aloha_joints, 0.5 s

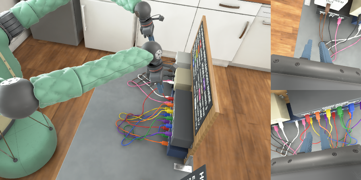R joints 111 14 -107 70 -84 73 -127, 986 51 217, 35 2 -94, 5 -100 0, 22. L joints 118 56 -112 95 90 -72 42, 887 416 213, 39 2 -92, 6 -100 0, 22. Torso joints 451. Camera 960 -644 902, -9 68 -72, 97 22 8
[2.061, 0.978, -1.961, 1.657, 1.567, -1.258, 0.728, 0.20, 1.935, 0.237, -1.868, 1.230, -1.462, 1.267, -2.214, 0.20, 0.451]

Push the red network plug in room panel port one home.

[2.063, 0.978, -1.961, 1.660, 1.566, -1.259, 0.731, 0.20, 1.862, 0.136, -1.857, 1.039, -1.435, 1.284, -2.303, 0.20, 0.451]
